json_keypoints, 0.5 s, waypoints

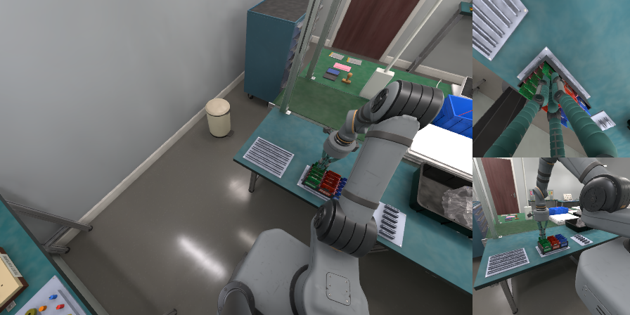R 574 100 853, 0 0 -100, 100 0 0, 5. Base. Camera -2 207 1585, 45 30 -84, 56 -83 0
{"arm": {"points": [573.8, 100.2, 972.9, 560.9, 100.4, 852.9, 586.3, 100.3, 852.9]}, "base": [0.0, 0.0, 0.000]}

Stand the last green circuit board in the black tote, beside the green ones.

{"arm": {"points": [573.4, 100.4, 959.3, 563.8, 100.7, 839.3, 583.8, 100.6, 839.4]}, "base": [0.0, 0.1, 0.000]}
